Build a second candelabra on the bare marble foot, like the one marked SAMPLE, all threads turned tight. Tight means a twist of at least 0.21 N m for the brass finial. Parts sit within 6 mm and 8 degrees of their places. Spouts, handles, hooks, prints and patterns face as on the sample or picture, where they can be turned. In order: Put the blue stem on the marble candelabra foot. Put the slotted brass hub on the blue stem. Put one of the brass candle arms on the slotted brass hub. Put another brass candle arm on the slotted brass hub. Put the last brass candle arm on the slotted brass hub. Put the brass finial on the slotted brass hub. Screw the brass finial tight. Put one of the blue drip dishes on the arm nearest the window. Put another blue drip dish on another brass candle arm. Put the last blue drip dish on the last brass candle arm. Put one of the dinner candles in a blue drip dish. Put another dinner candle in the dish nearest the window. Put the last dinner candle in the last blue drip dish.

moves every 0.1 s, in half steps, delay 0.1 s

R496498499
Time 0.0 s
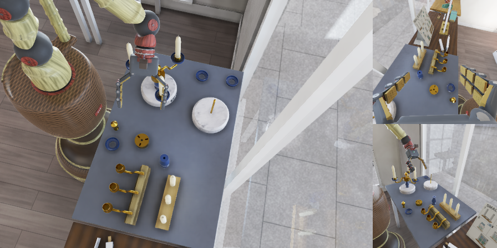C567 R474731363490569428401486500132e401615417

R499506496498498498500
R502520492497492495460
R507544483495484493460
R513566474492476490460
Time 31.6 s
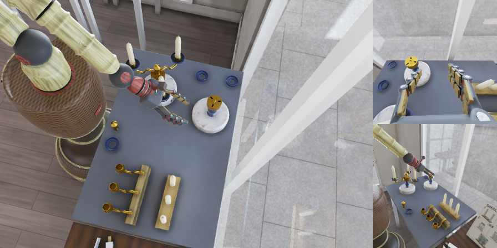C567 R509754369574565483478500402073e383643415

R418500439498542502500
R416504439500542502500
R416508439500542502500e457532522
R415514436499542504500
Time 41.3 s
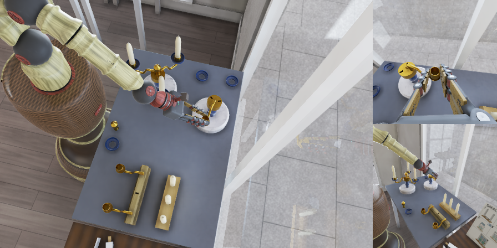C567 R531766369578563494493498400029e399661408

hold
R498492502
hold
hold
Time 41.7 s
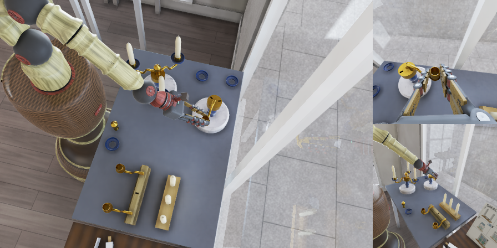C567 R532766369577563494493498400029e400660408

hold
R498486498
R498478500
R498474500
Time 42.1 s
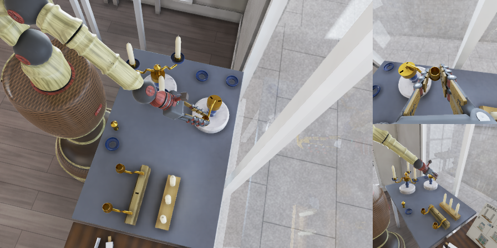C567 R531765369578563494493498400029e399660408

R496480499
R496486499500500500500
hold
hold
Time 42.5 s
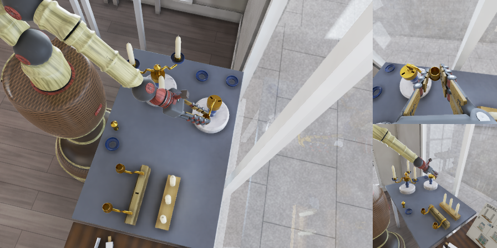C567 R531761369578563494493498400029e399657408

hold
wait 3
R496494497
hold
hold
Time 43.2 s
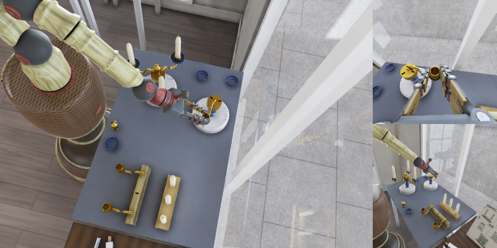C567 R531761369577563493493498400029e399657408

hold
hold
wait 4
R498502498500500502500
R499506496499498504500
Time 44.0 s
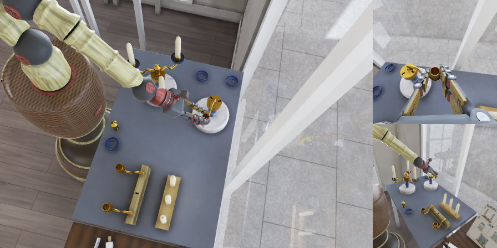C567 R531761369577563493493498400029e399657408

R500512498
R500512498
R498508500500500500500
R498502498
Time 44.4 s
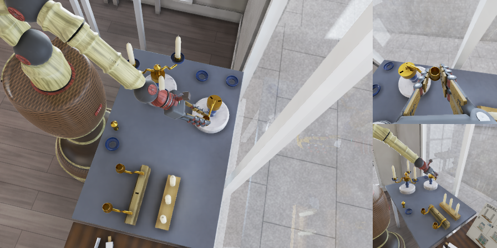C567 R532764369576565494494497400029e401657407

R498500500
R500500502
R497498504
R494498501
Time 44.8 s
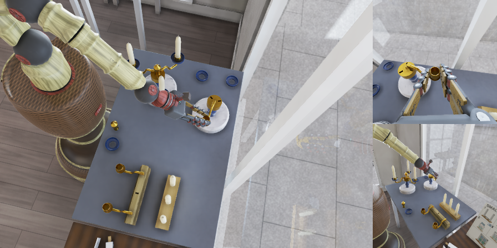C567 R532765369576565494494497400029e402658407

hold
R494496497
R496496497
R497496495
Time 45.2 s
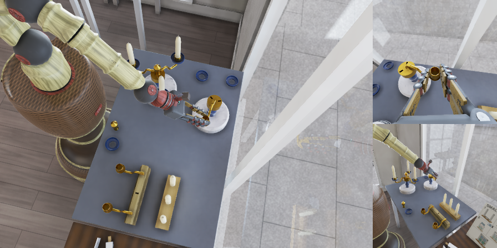C567 R532765369576565494494497400029e402658407

R499498496
hold
R500498498
R500496500
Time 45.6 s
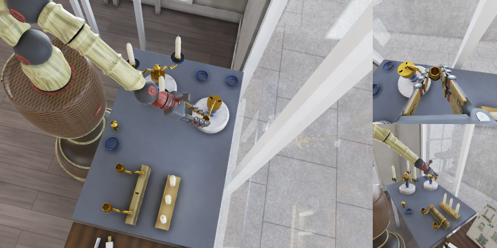C567 R532765369576565494495498400029e402658406

R500498502
R498498502500502500500
R496498501
R496498501
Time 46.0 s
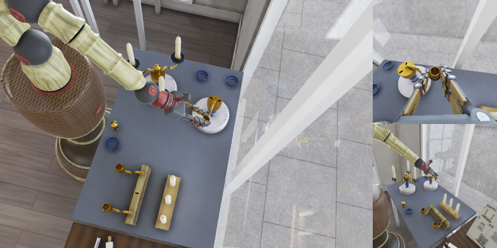C567 R532766369576565494494498400029e402658406

hold
R496496499
hold
hold
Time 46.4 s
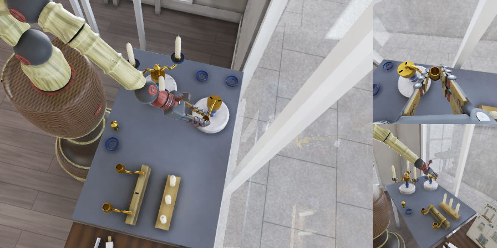C567 R532766369576565494494497400029e402658407

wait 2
R498500500
R498504500
R498506500
R496506499
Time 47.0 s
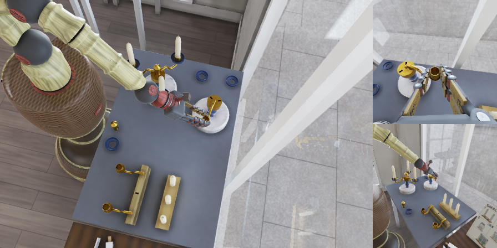C567 R532766369576565494494497400029e402658407

R496506499
R496506499
R498504500
R498504500
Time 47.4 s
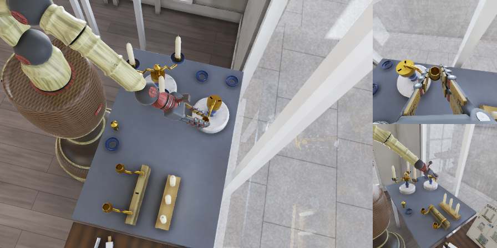C567 R532769369576565494494497400029e402660407

R496506499
R496506499
hold
hold
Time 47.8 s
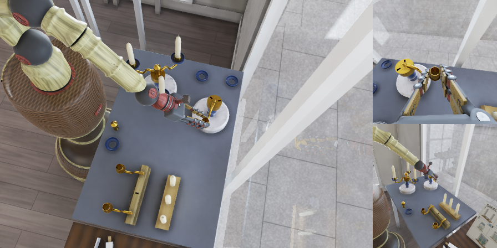C567 R532770369576565494494497400029e402662406

hold
R498498500500500500517
hold
hold
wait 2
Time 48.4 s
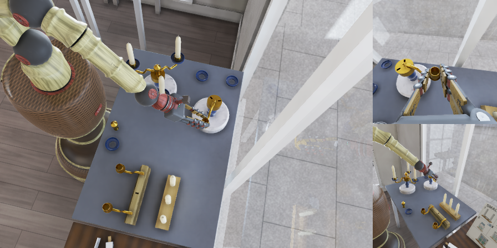C567 R532770369576565494494498400030e403662406

hold
hold
hold
hold
hold
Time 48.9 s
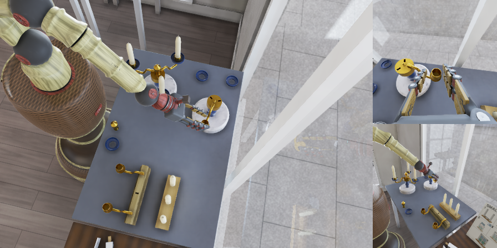C567 R532771369576565494494498400046e403662406

R490480498
R480464498
R466444497500496500500
R450442494502492502500
R429448480503488505500
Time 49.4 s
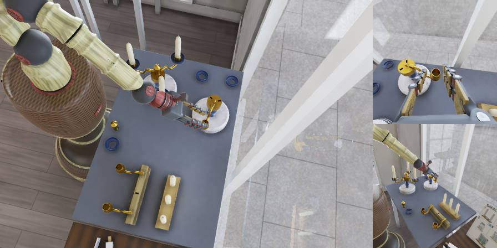C567 R529765369576565494495497400046e399657407

R409466466503486507518
R397482455503484507500
R394492451501484506500
R392504450501484506500
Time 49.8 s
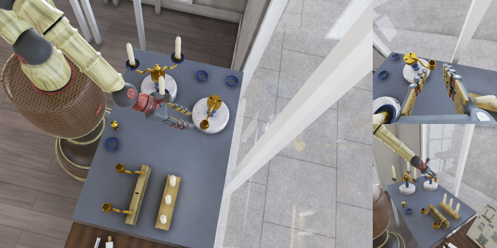C567 R513757363574567502504499400046e391647408

R392510448501484506500
R394514447501484504500
R397516445501484504500
R397522445501484504500
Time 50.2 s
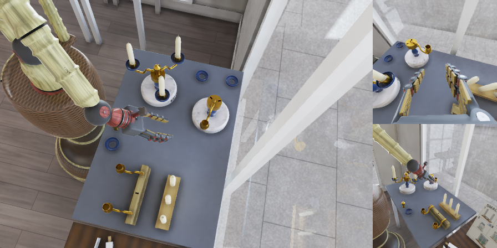C567 R492758353572569510515499401064e387645406

R397524445499484506500
R397530445499484506500
R401532446499484504500
R403538446499484504500
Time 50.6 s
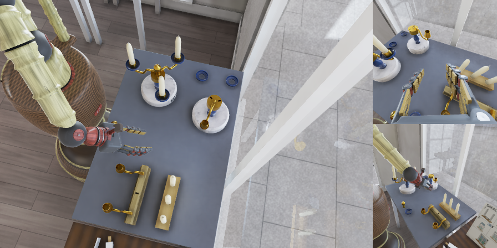C567 R472763342569570518526500403064e386645399

R404542447499484506500
R408550449499484506500
R416558453499484506500
R432562462497484504500
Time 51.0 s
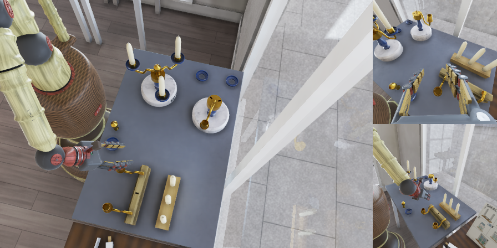C567 R453771331565572525536500407064e385650386

R452558472497486504500
R472546484497490504500
R487532493
R496516501
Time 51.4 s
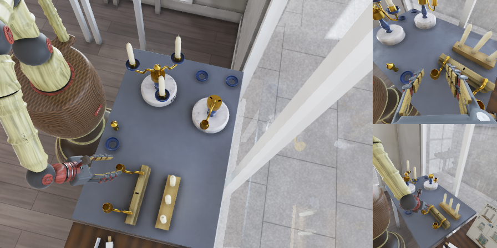C567 R443783324561573531545500411064e384657374

Re507490475
R500498502
hold
hold
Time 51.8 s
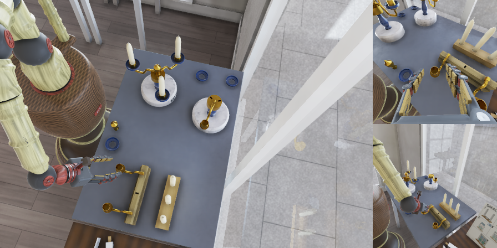C567 R442785324560574530545500411064e385657372

hold
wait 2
R499498504
R501498506
hold
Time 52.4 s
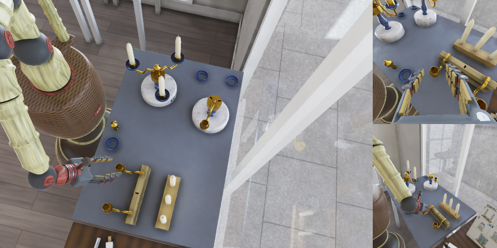C567 R442786324560574530545500411064e385657372

hold
hold
R503508505500498500500
R511520508
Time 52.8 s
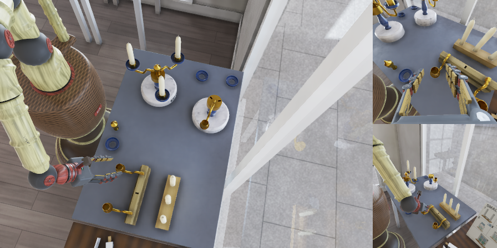C567 R442786325560574530545500411064e385657372

R516534511
R518538512500500502474
R514534513
R508522510
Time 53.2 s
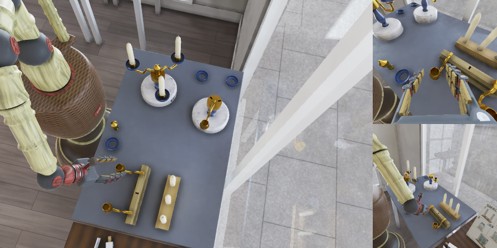C567 R446793326559574531546501411064e387660369

R503510505
hold
hold
R500496502498500500475
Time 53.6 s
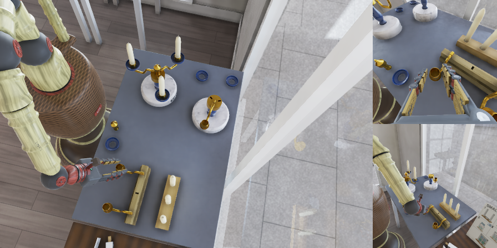C567 R447796327559574531546500411039e388662368

hold
hold
Re503498486
R498496502
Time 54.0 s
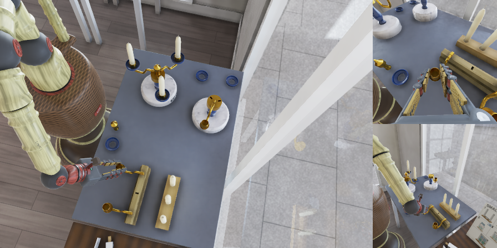C567 R447796327559575531546500411029e388662369

hold
hold
hold
R497482504
R497468504
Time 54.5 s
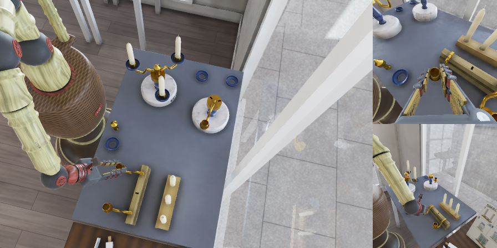C567 R447796327559575531546500411029e388661368

R499454504
R501448504502502500500
R510430510502504502500
R520414520504506503500
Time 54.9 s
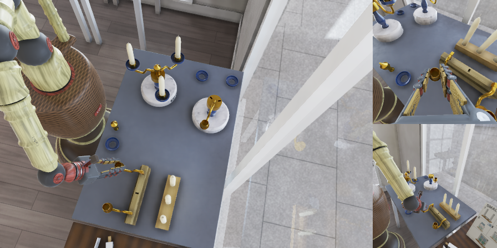C567 R447788327559575530546500411029e387657372

R536402536501508504500
R546402546504508503500
R555406554504508503500
R558412558504508501500
